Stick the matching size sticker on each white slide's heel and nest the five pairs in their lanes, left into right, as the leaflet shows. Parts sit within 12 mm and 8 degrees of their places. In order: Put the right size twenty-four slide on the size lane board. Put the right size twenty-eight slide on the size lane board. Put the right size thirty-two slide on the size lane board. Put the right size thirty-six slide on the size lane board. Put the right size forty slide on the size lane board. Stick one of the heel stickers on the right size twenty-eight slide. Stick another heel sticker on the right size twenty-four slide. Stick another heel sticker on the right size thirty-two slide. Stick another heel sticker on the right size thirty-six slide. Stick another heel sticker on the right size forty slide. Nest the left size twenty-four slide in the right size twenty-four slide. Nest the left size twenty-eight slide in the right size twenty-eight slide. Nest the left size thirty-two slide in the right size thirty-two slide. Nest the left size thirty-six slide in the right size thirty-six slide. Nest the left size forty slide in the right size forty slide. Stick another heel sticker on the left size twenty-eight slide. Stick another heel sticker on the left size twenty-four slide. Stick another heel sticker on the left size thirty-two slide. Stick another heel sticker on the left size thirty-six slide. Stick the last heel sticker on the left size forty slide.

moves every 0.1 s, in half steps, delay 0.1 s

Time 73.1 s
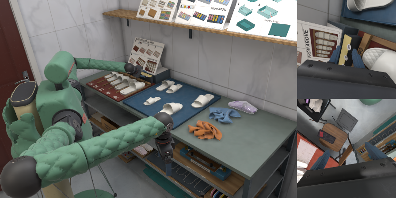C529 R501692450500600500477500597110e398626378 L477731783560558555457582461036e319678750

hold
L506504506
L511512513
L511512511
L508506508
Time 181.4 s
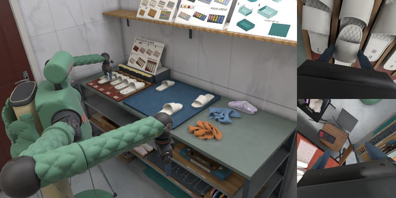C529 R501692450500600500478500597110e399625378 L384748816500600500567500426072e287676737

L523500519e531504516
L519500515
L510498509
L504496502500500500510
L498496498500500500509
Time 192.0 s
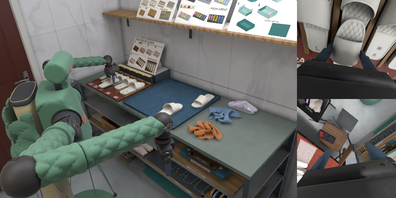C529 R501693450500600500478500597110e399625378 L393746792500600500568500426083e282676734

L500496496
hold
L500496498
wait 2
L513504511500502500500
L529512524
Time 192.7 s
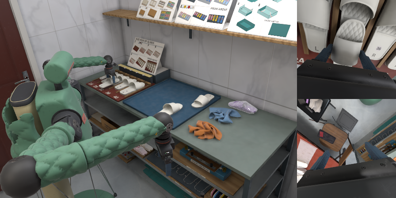C529 R501692450500600500478500597110e399625378 L393746792500600500568500426083e283676735

L532508528
L531502526
L527498522
L521498517
L511498509
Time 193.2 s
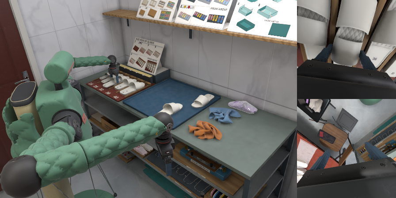C529 R502692450500600500477500597110e398625378 L402749799500600500567500426083e293676740

L502498502500500500510
L498496500500500500509
L498496498
hold
hold
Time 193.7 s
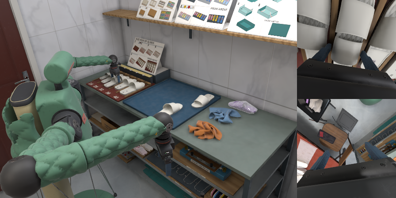C529 R501692450500600500478500597110e398625378 L403749800499600500567500426092e293676741

hold
hold
hold
L496496498
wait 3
L498464498e498508500
L500428496e498506498
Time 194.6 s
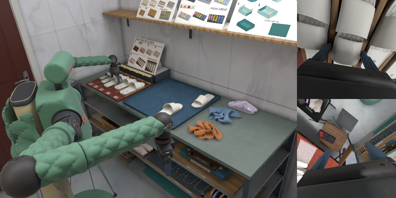C529 R501692450500600500478500597110e398625378 L402749800499600500567500426092e293676741

L509396490500504500500e502502500
L523388481500510500514e516500507
L554408461500526500500e539502518
L586440441500542500500
L604472430500552500500
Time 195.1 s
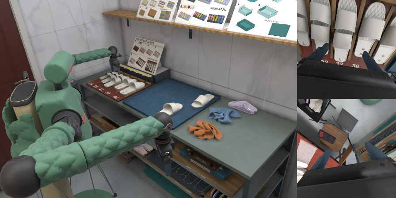C529 R501692450500600500478500597110e399625378 L411724794500600500556500417106e299677743

L609490426500554500500
L611496422500554500500
L609496424500554500500
L609496424500554500500
L609496424500554500500
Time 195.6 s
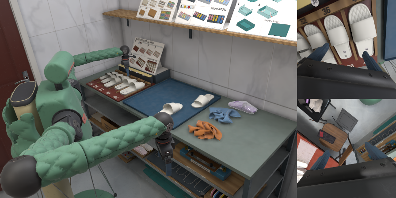C529 R501692450500600500477500597110e398625378 L442723775499600500508500400106e321677751

L607496424498554500500
L611496422498556498500
L607496426500552498500
Re508502500 L609496424500554500500e616498507
L607496426500552500500
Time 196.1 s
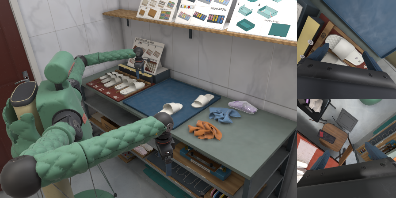C529 R502693450500600500478500597110e398625378 L472723755499600500457500409106e349678755

L609494424500554498500
L607498422500554498500
L607498424500554500500
L607498426500552500500
L607496426500552498500e624500473
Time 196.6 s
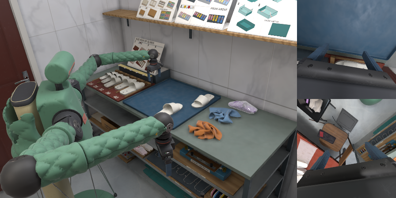C529 R502693450500600500478500597110e398625378 L503723735499600500418499443106e382678752

L604496428500554498500e620498467
L607496426500554498500e625498459
L611498424500554498500e627502452
L609496426500554500500e624502443
Re514504501 L607498426500554500500e622498437
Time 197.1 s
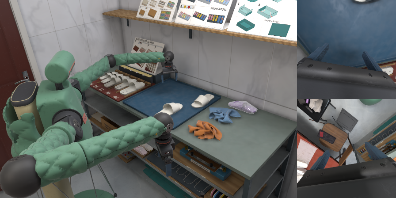C529 R502693450500600500478500597110e397624378 L533723715499600500400499490106e413677741

L609496424500554498500
L609496426500554498500
L609498426500554498500
L604498430500552498500
L606500428500554498500
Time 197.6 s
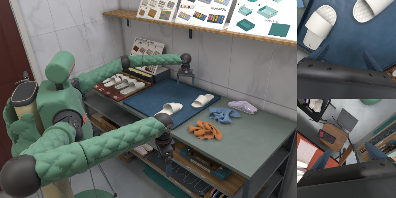C529 R502693449500600500478500597110e397624378 L564723695499600500409499541106e444676721

L598516436500550498500
L590532441500544498500
L554546465500528498500
L521550485500512498500
L502532504
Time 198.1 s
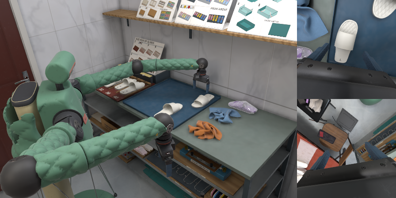C529 R502693449500600500477500597110e397624378 L586729680499600500430499571106e461678703

hold
L496498502
hold
hold
hold
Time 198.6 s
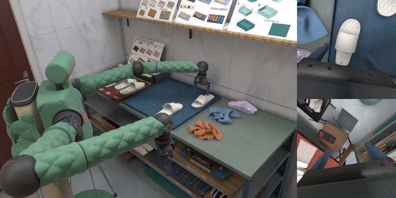C529 R501693449500600500478500597110e397624378 L586734680500600500431500572106e461680703

L496498504
L496500506
hold
hold
L498496502
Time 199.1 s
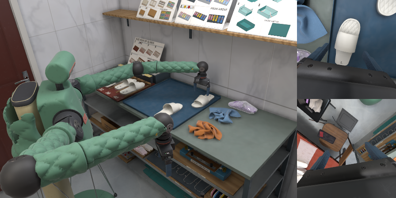C529 R502693449500600500478500597110e397624378 L586734680500600500430500572106e461681703

hold
L496506502
L496532502
L496556504
L498564504
L498560502
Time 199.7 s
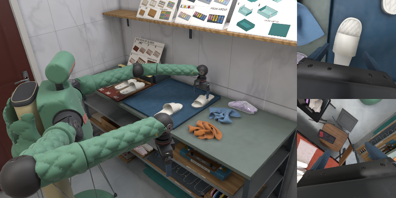C529 R502693449500600500478500597110e397624378 L586745681500600500430500572106e461686703

L496552500
L496538502
L496520502
L498502502
hold
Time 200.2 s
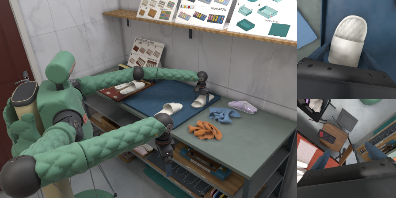C529 R502693449500600500478500597110e397624378 L586754681500600500430500572106e461690702

L498496502500500500460
L498496502500500500460
L498496500500500500460
L498498502500500500460
L498498502500500500490
L496498502500500498490
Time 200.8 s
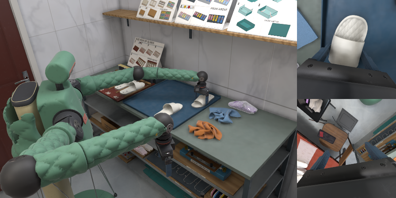C529 R502693449500600500478500597110e397624378 L586754681499600500430500572093e461690702

L496498500500500498490
L498498502500500500500
hold
hold
hold
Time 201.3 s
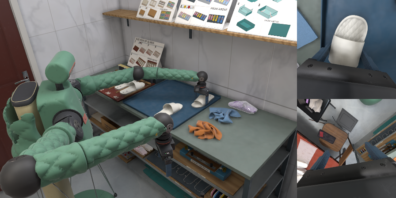C529 R502693449500600500478500597110e397624378 L586754681500600500431500572093e461690702

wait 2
L496466502
L496430502
L494392502
L484380503500494500500
L455388519500478500500
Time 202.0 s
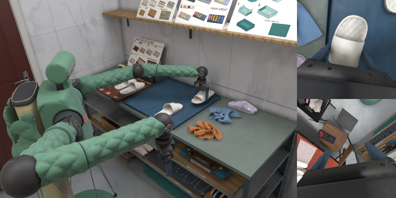C529 R502693449500600500478500597110e397624378 L586737681500600500430500572093e459681705

L422416539500462500500
L397454554498450500500
L382482559498444502500e413500583
L374498561498440502500e405504582
L376498559498438502500e399508576
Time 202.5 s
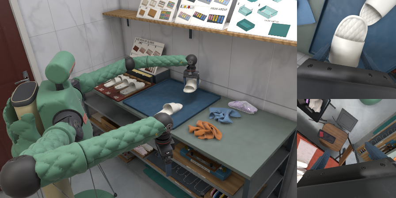C529 R501693450500600500478500597110e397624378 L564722691501600501409500542093e441676723

L376498559498438502500e400506568
L376498559500440502500
L378498557500442502500
L376500559498440500500
L376500561498440500500
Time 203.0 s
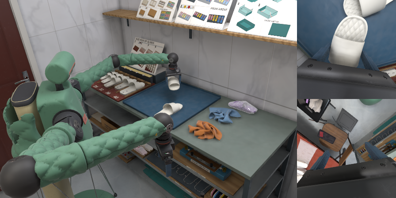C529 R501693449500600500478500597110e397625378 L531722706500600501401500486093e410677743

L376500561500440502500
L376500559500440502500
L376498559500440502500e382500525
L376498559500438502500e383496519
L376498559500438500500e379498513
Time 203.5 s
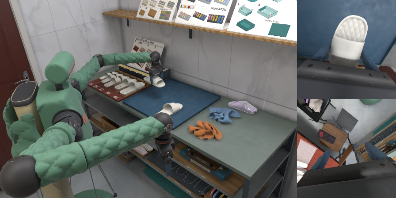C529 R501692450500600500478500597110e397624378 L494722724500600500428500431093e368677754

L376498559500440500500e377500507
L376498557498440502500
L378498557498442502500
L376498559500440502500
L378496557500440500500
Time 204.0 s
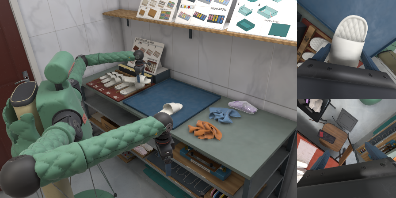C529 R501693450500600500477500597110e398625378 L461722739500600500478500402093e332677753

L380494555500442500500
L376496557500440502500
L379496555500440502500e392500465
L380496555502442500500e394506462
L382502555502442500500e402506458
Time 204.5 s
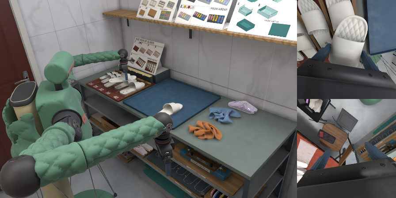C529 R501693450500600500478500597110e398625378 L427721755500600500535500406093e299677743

L399524550500450500500
L419550545500458502500
L456570531500474502500
L485584519500488500500e496500498
L501578512e506504504
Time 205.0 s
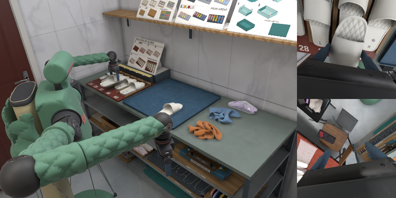C529 R501692450500600500478500597110e399625378 L407732766500600500566500425093e285676736

L506556506e510504507
L502528500e508498504
L498506498
hold
hold
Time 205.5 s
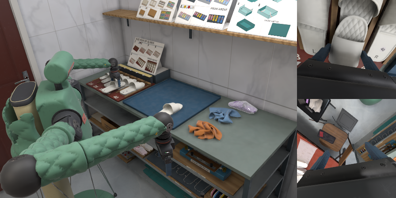C529 R501692450500600500477500597110e398625378 L407746768500600500567500426093e286677737

hold
hold
L500496496
L500496494
hold
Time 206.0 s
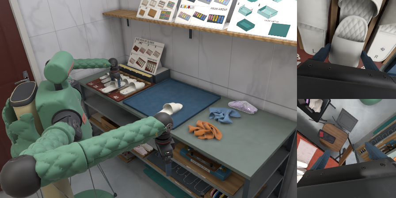C529 R501693450500600500478500597110e398625378 L408745768500600500567500426093e286677737

hold
L502496500
L511504509
L523510517500498500500
L527508520
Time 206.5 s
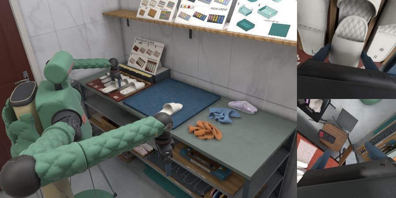C529 R501692450500600500478500597110e398625378 L409746768500600500567500426093e288677738

L525502520
L523498521502500500500
L523496519
L519498517
L515500513
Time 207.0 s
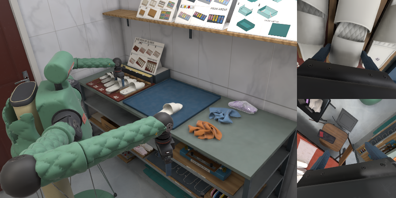C529 R501692450500600500478500597110e398625378 L417748775500600500568500426093e297677742

L510500507
L502498502500500500510
L498496498500500500509
hold
hold
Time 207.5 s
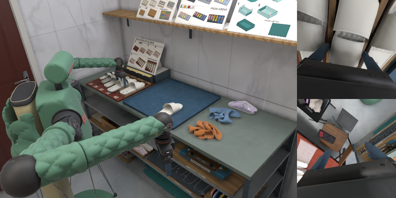C529 R501692450500600500478500597110e398625378 L418749777500600500568500426103e298677743

hold
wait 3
L496494498
hold
hold
hold
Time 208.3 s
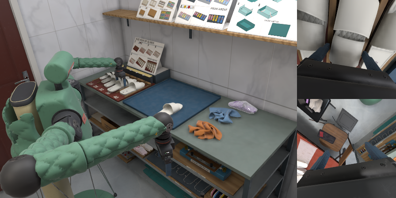C529 R501692450500600500478500597110e398625378 L418748777500600500567500426102e298677743

L498464498e500510502
L500426496
L511396487
L524386471500500500509
L554410441
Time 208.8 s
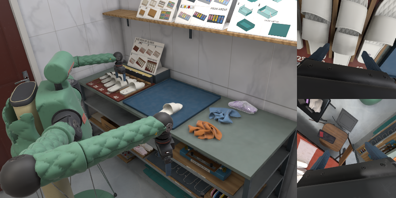C529 R501692450500600500478500597110e398625378 L421728774500600500567500426102e299677743

L579452415e566502528
L594478399e586506533
L596492398
L594498397
L592498397
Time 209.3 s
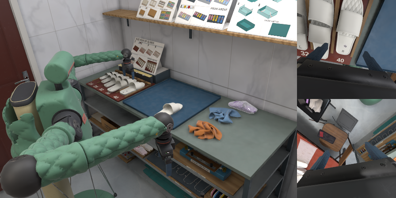C529 R502693450500600500477500597110e399625378 L443722752500600500568500426110e315677749

L595496393
L592496397
L592498397
Re510504501 L592498399e626498506
L594496399e630494500
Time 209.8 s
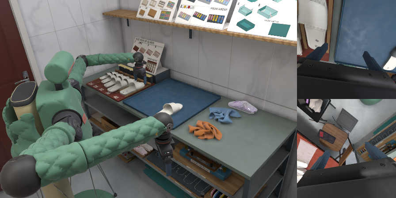C529 R502693450500600500478500597110e398625378 L472723721499600500568501426110e351677755

L592494399500498498500
L592498397
L592498401
L594498399e638496470
L590498401
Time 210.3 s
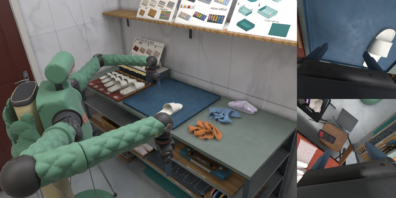C529 R502693450500600500477500597110e398625378 L498723694499600500568501427110e386677751

L592496397
L592500401
L588508407
L579520413e612506443
L549538447e571510460
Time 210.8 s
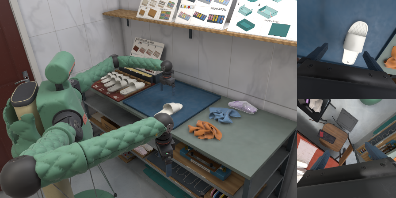C529 R502693449500600500478500597110e397625378 L522724669499600500568501427110e414677741

L521546477
L504534496
hold
hold
hold
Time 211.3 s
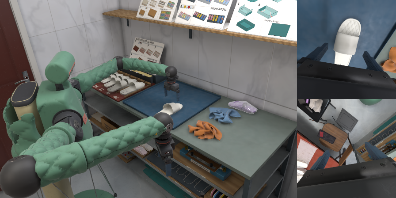C529 R501693450500600500478500597110e397624378 L527732664500600500568500427110e423679736

hold
hold
L496500504
L496500506
hold
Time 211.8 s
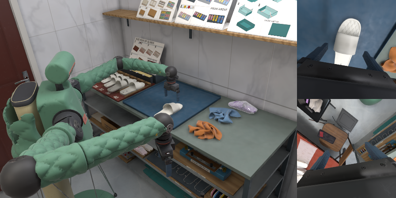C529 R502693449500600500478500597110e397624378 L527732664500600500568500427110e423680736

hold
L498498502
hold
L498510502
L498538500
L500564500
L500572500
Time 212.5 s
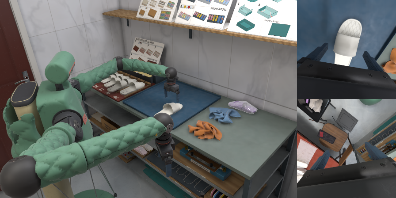C529 R501693449500600500478500597110e397624378 L527736664500600500568500427110e423681736

L500568500
L498556500
L496542502
L498516502
L498502502
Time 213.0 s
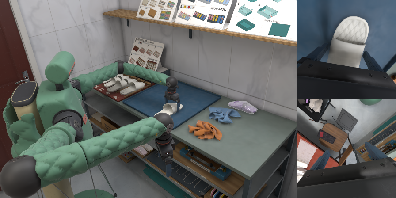C529 R502693449500600500478500597110e397624378 L527753664500600500568500427110e423689736

L498498502500500500460
L498498502500500500460
L498498502500500500460
hold
L498498500500500500490
L498498500500500500490
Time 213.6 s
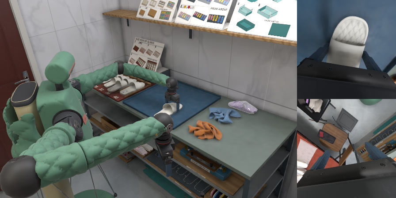C529 R502693449500600500478500597110e397624378 L528754664500600500568500427101e423689735

L498498502500500500490
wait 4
L498464500e508482496
L498428502
L496392504
L485380509
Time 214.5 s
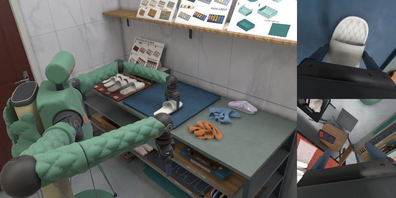C529 R502693449500600500478500597110e397624378 L528744664500600501568501427101e423683736

L458386530
L427414552
L403454572e409484545
L391482580e391490548
L389496583
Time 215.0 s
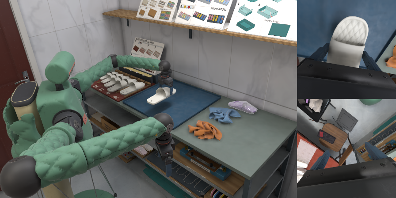C529 R501693450500600500477500597110e397624378 L511722676500600501568500427101e401676747

L387498583
L389498580
L389498580
L391498580
L387498581
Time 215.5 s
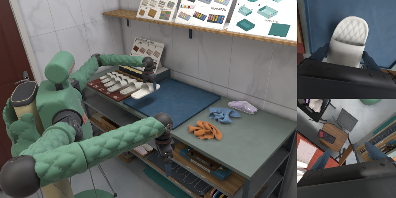C529 R501693449500600500478500597110e397625378 L481722698500600501568500427101e364677755

L387496581
L391496580
L391496580
L391496578500502502500
L391496580e373502474
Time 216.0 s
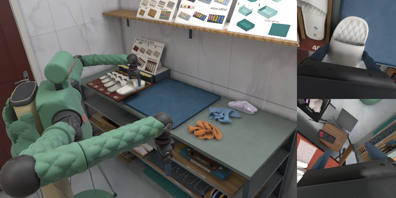C529 R501692450500600500478500597110e398625378 L450722720500600500568500427101e325677752

Re510508499 L393500578e380508467
L408520571500500500500
L426544560
L457570544
L484584527
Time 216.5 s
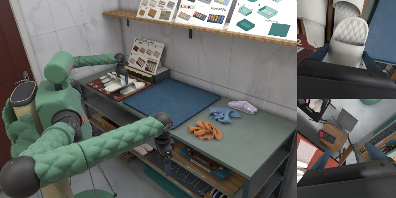C529 R501692450500600500478500597110e398625378 L425729739500600500567500426101e299677743

L501578514e508502504
L504562506e512508507
L502530502e510500503
Le506500504
hold
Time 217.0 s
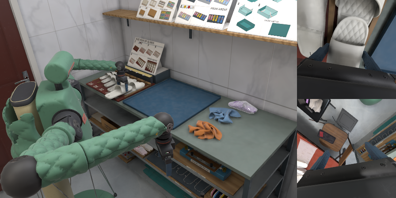C529 R502693450500600500477500597110e399625378 L425745742500600500567500426101e300677744

hold
hold
L500498498
L500498496
L500496494
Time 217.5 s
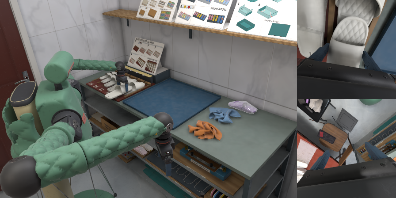C529 R501693450500600500478500597110e398625378 L426745742500600500567500426101e300678744

L500496496
hold
hold
L511504511
L525512522
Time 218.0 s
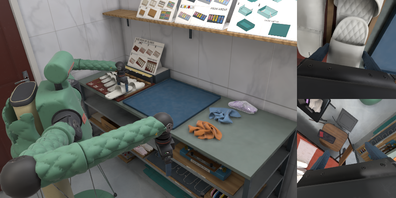C529 R501693450500600500478500597110e398625378 L426745742500600500567500426101e301678744

L529510526
L527502526
L525498524
L525496522
L523498519
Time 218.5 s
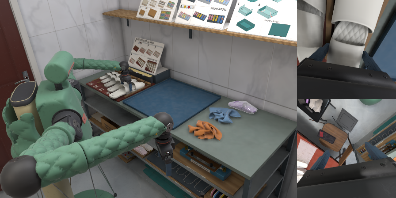C529 R501693450500600500478500597110e398625378 L434748749500600500567500426101e308678747

L517502517
L510500509
L502498502500500500510
L498496498
hold
